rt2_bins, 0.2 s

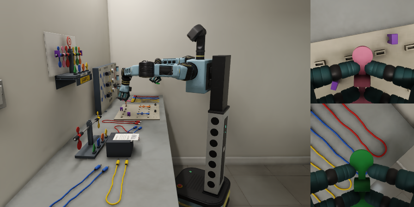R 609 -295 147, 20 -6 -98, -27 -96 1, 11, tips 19 -14 108, 19 13 108, -19 10 108, -19 -10 109. L 522 322 98, 16 4 -99, 32 -95 2, 4, tips 19 10 108, 19 -10 108, -19 -10 108, -19 10 108. Base. Camera -459 1552 470, 48 -84 -24, -87 -50 0

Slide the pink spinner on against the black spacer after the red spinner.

0 128 128 128 128 128 128 255 128 128 128 128 128 128 128 128 128 128 128 128 128 161 136 131 124 121 255 128 128 128 128 128 128 128 128 128 128 128 128 128 128 128
